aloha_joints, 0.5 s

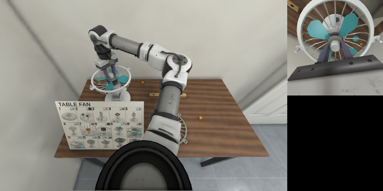R joints 25 96 -84 90 -84 96 -163, 758 193 255, 0 0 -100, -75 66 0, 39. Torso joints 677. Base. Head 0 52. Camera 245 0 702, 62 0 -78, 0 -100 0
[0.434, 1.672, -1.465, 1.573, -1.471, 1.675, -2.844, 0.35, 0.677, 0.000, 0.000, 0.000, -0.001, 0.900]

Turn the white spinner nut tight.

[0.434, 1.672, -1.466, 1.573, -1.470, 1.674, -2.835, 0.00, 0.677, 0.000, 0.000, 0.000, -0.003, 0.898]
